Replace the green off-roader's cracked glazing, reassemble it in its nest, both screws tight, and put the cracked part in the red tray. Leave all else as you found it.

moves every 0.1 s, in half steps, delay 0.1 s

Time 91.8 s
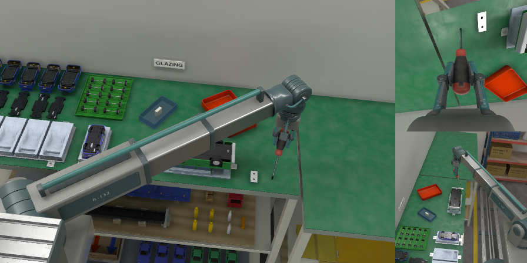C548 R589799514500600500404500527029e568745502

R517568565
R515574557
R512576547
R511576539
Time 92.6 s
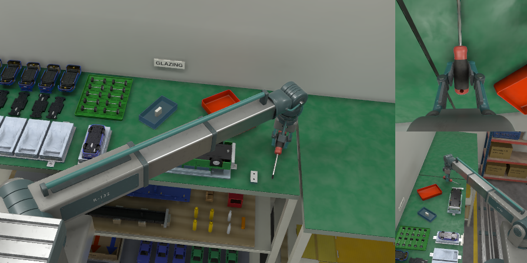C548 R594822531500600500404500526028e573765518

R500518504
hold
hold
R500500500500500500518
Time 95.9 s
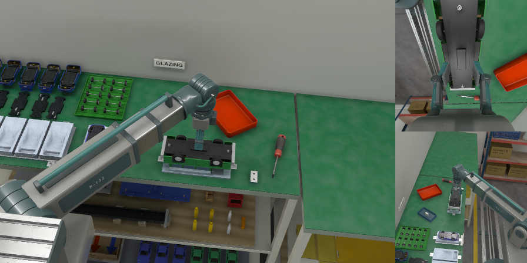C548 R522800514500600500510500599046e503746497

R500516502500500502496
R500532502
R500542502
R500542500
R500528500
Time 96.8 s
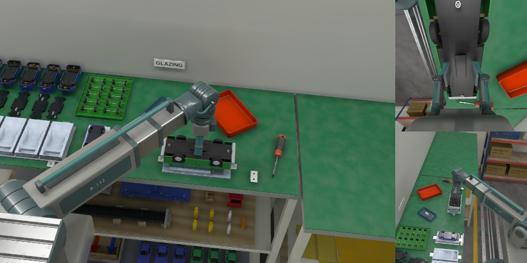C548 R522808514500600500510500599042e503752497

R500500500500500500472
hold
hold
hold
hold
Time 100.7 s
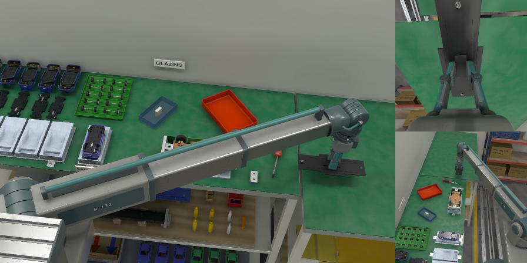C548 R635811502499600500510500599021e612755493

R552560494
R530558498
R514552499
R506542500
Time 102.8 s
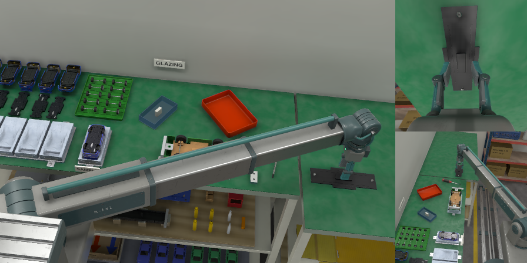C548 R643818501500600500510500599042e621762492

R379450514
R361464516
R349472515
R343478517
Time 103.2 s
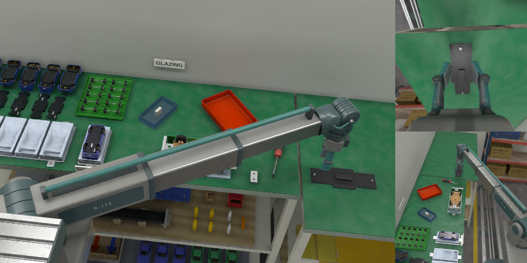C548 R622809503500600500510500599042e603754493

R343480517
R343480517
R343480517
R343480515
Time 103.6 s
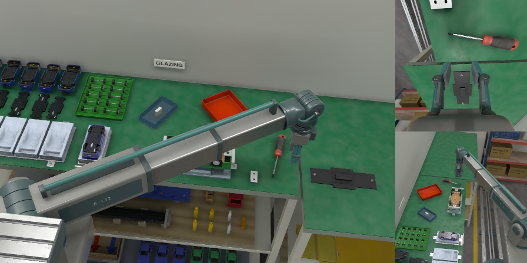C548 R596806506500600500510500599042e576751495

R343480515
R343480517
R347480517
R349480517
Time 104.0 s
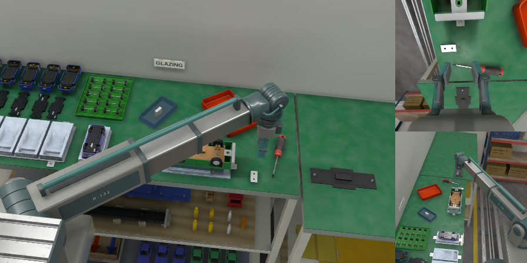C548 R569802509500600500510500599042e551748496

R369488513
R399502510
R436510507
hold
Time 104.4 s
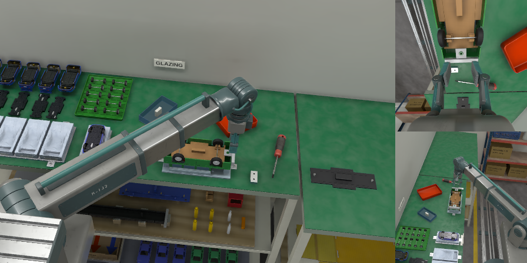C548 R548801511500600500510500599042e529746497

R490504501
hold
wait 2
R500514500
R500526500
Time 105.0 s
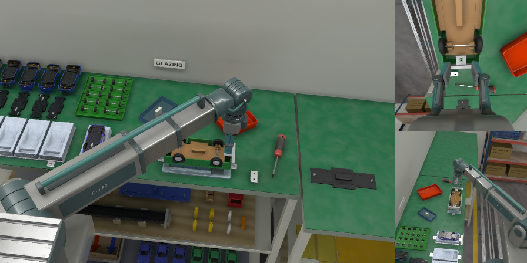C548 R545801511500600500510500599042e525747497

R500536500
R500536500
R500536500
R500534500
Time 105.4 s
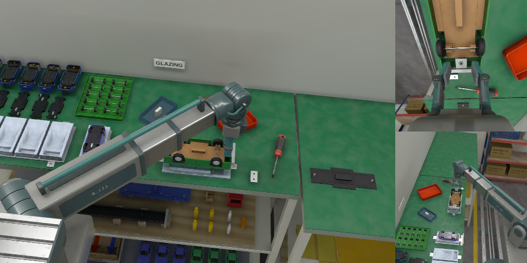C548 R545806511500600500510500599042e525751497

R500524500
hold
hold
hold
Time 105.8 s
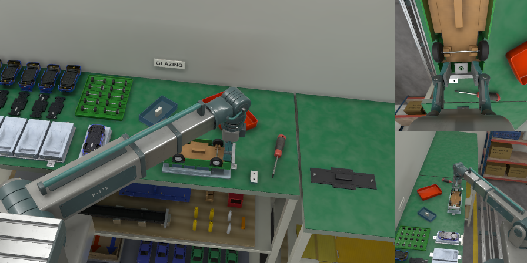C548 R545811511500600500510500599042e525755497

hold
R500500500500500500479
hold
hold
hold
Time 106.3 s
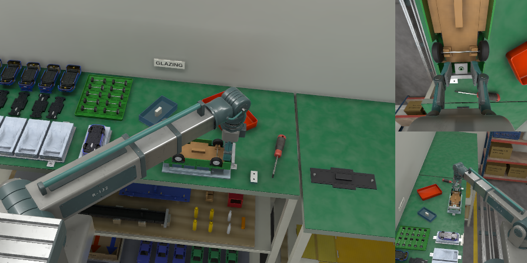C548 R545811511500600500510500599034e525755497

hold
hold
R500490500500500500496
R500474500
R500456500
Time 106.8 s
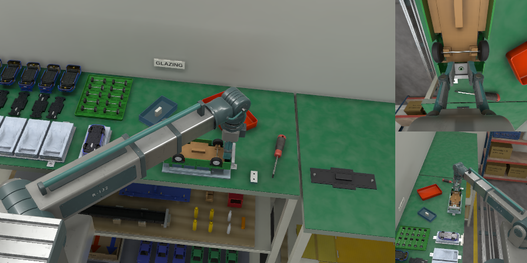C548 R545811511500600500510500599025e525755497

R500444500
R515452507
R542476521
R569512536
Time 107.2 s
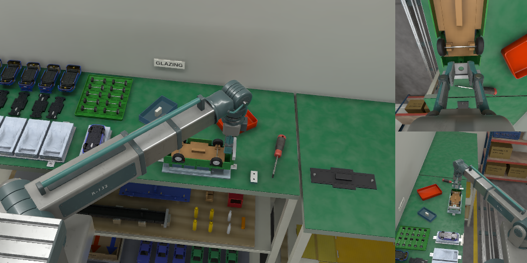C548 R546803512500600500510500599025e526748497

R588550547
R586574545
R571584536
R548580526
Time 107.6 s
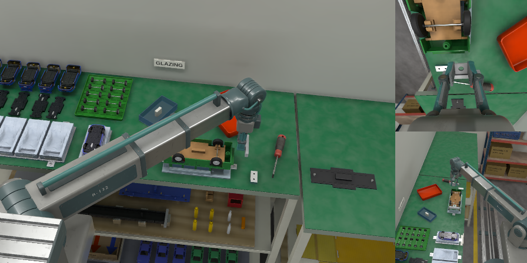C548 R559808518499600500510500599025e539753504

R529574516
R515562509
R506552503
R502536502
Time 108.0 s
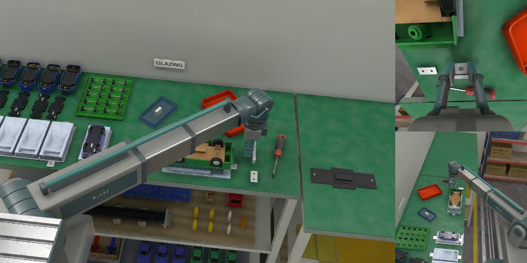C548 R565821522499600500510500599025e545764508

R500522500
hold
hold
R500500500500500500516
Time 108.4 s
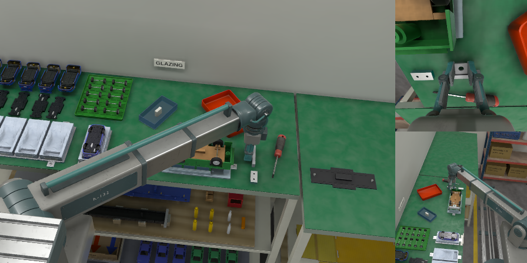C548 R566826522500600500510500599025e545768508

hold
hold
hold
hold
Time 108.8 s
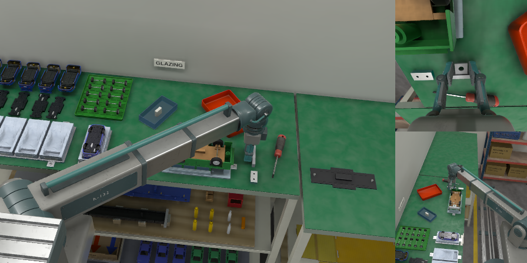C548 R566826522500600500510500599037e545768508

hold
R500498500
R500480500
R498458500
R496436498
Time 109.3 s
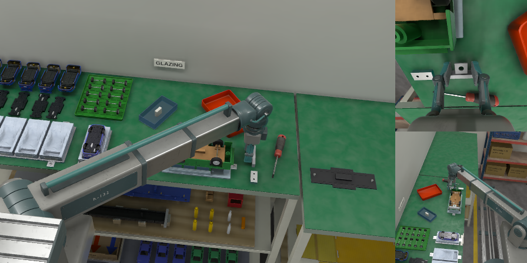C548 R566825522500600500510500599041e545767508

R490422499
R480414498
R464410497
R437416495
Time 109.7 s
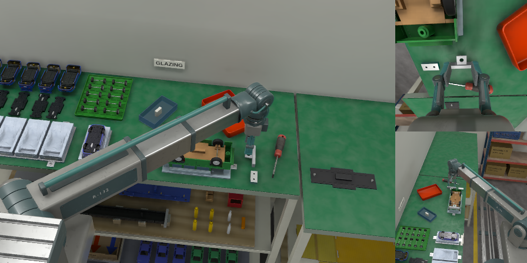C548 R564813522500600500510500599041e544757507

R413430493
R387452491
R369474489
R355490488
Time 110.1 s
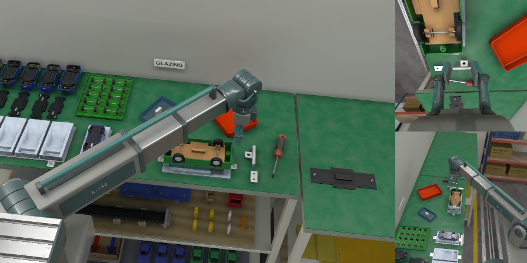C548 R551800521500600500510500599041e531746506

R350498486
R350498486
R351500488
R355500488
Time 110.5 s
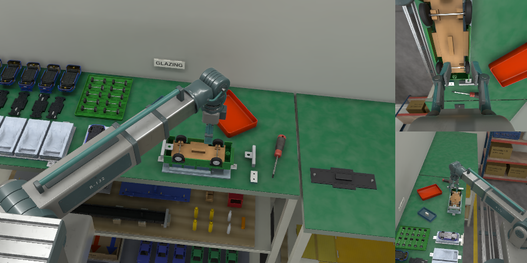C548 R526799519500600500510500599041e508745502

R363502489
R391510491
R425518492
R459516495
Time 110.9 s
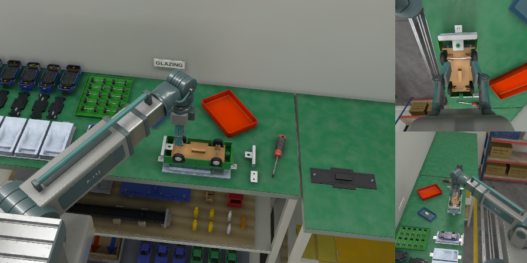C548 R503799517500600500510500599041e486746498

hold
hold
hold
hold
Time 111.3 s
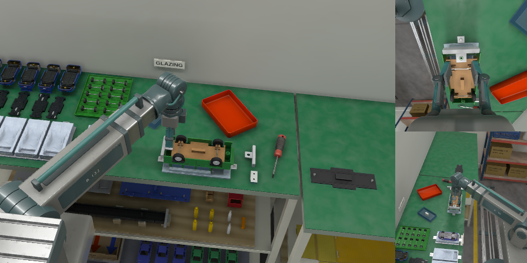C548 R498801516500600500510500599041e482747497

R500514502
R500526502
R500536502
R500538500
R500536498
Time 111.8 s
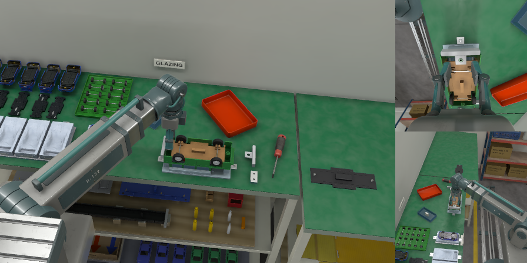C548 R498805517500600500510500599041e482750498

R500532500
R500522500
hold
hold
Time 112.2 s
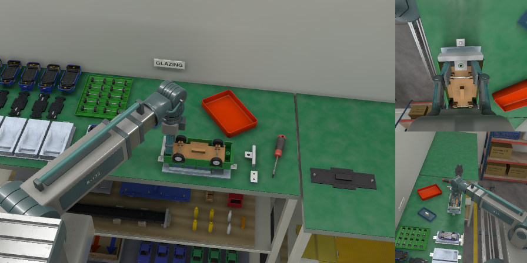C548 R498811516500600500510500599041e482755497

hold
R500502500500500500480
hold
hold
hold
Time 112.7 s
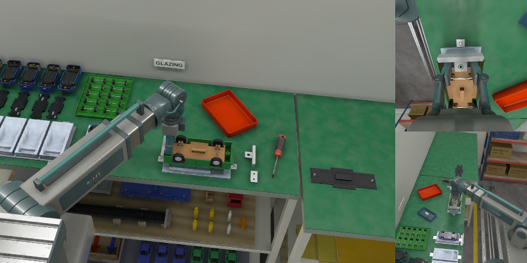C548 R498811516500600500510500599035e482755497

hold
hold
R500496500
R500482500500500500496
R500466500
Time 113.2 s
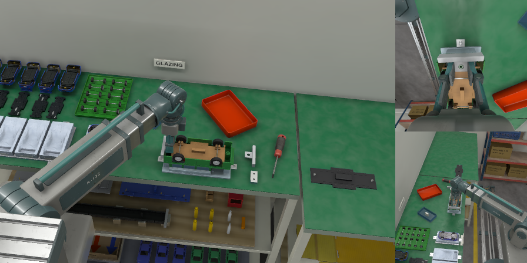C548 R498811516500600500510500599025e482755497

R500454500
R496450500
R476468502
R454492506
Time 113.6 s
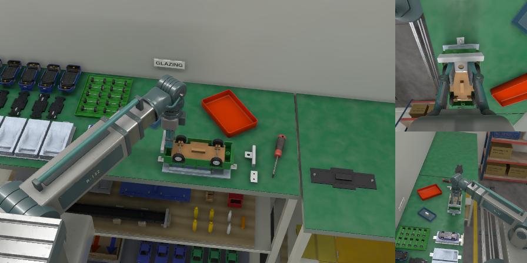C548 R498803516500600500510500599025e482750497

R430532508
R418562509
R424580508
R442582507
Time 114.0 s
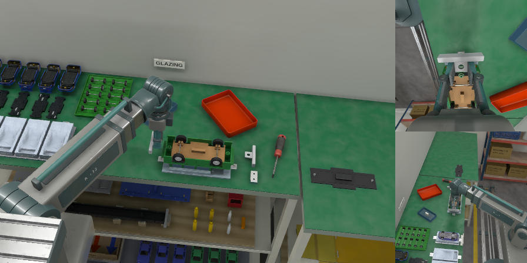C548 R486809518500600500510500599025e473752498

R464574505
R480564502
R490552501
R496542500
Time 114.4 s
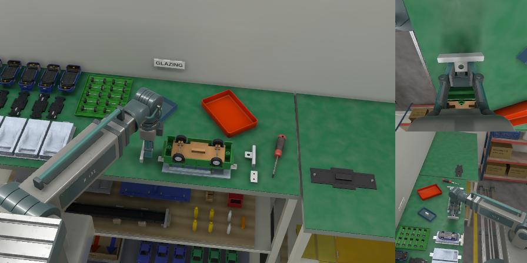C548 R480821519500600500510500599025e467763498

R498526500
hold
R500504500
hold
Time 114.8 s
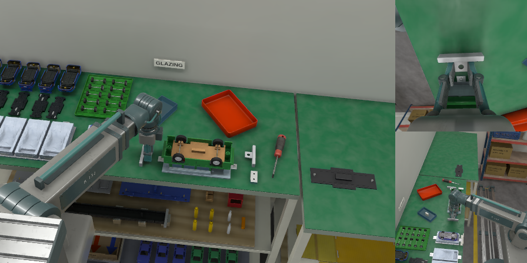C548 R480826519500600500510500599025e466767498

hold
R500500500500500500517
hold
hold
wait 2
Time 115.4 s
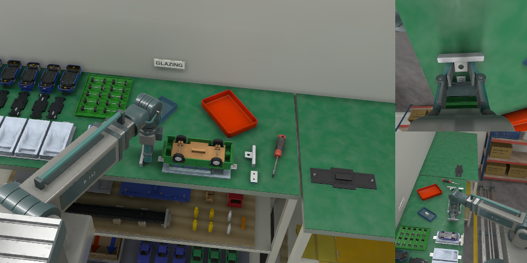C548 R480826519500600500510500599037e466767498

hold
R500490500
R500472500
R504450500
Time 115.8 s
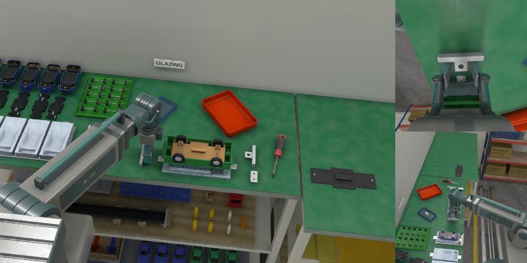C548 R480825519500600500510500599042e466767498

R508432499
R520422498
R536418495
R560424493
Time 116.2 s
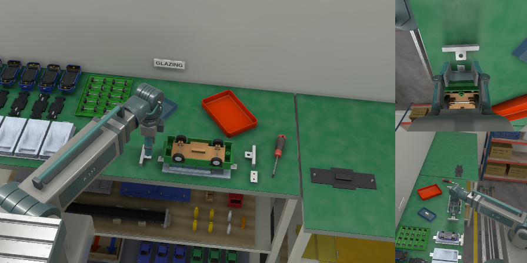C548 R482814518500600500510500599042e467759498

R584432491
R605446489
R623462486
R631474485
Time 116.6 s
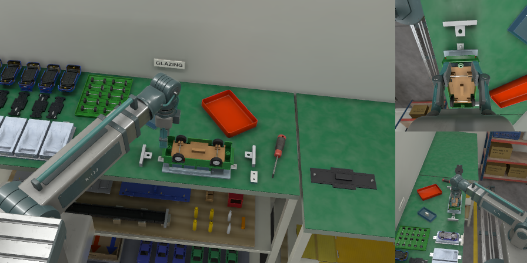C548 R496803517499600500510500599042e478749498

R631482485
R615490486
R585504489
R554510494
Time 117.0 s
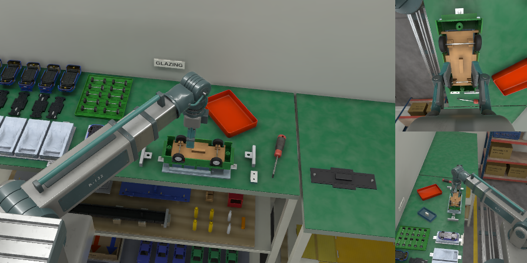C548 R517800514499600500510500599042e497746497

R526510498
hold
hold
hold
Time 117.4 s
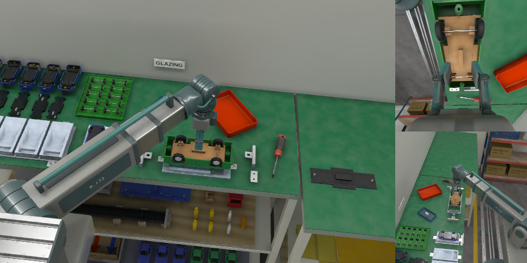C548 R522801514500600500510500599042e503747497

R500514500500500498489
R500528500
R500540500
R498542500
R498540500
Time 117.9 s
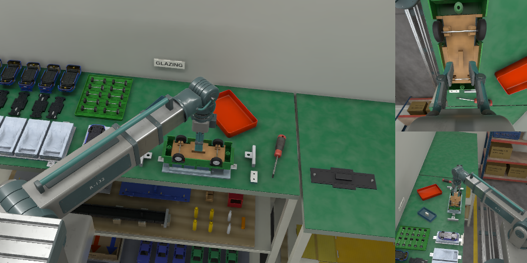C548 R522805514500600500510500599031e503750497

R500538500
R500526500
hold
R500504500
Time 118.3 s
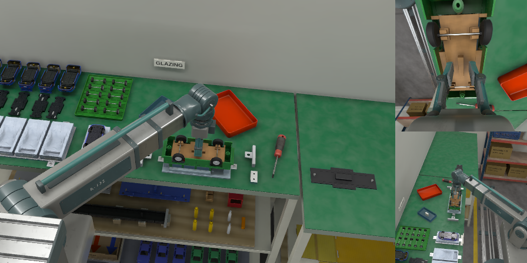C548 R522811514500600500510500599031e503755497

hold
hold
R500500500500500500475
hold
hold
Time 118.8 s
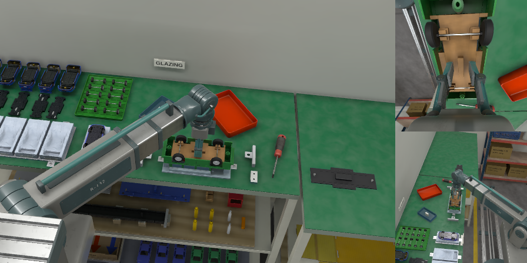C548 R522812514500600500510500599030e503756497

hold
hold
hold
R500490500
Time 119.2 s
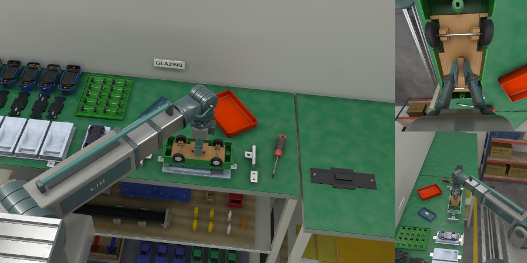C548 R522812514500600500510500599010e503756497

R500474500500500500504
R500456500
R500444500
R502438502
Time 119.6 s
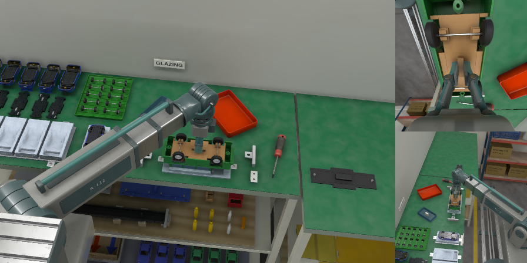C548 R522808514500600500510500599010e503753497

R508436505500498502500
R526442522500490502500
R556456546500478500500
R584474569500464500500
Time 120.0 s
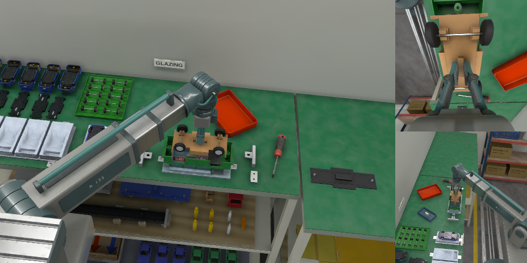C548 R523798515500600500509500600010e505744498

R606490588500454500500
R616500597500444500500
R621506600502436500500
R623508602502430500500
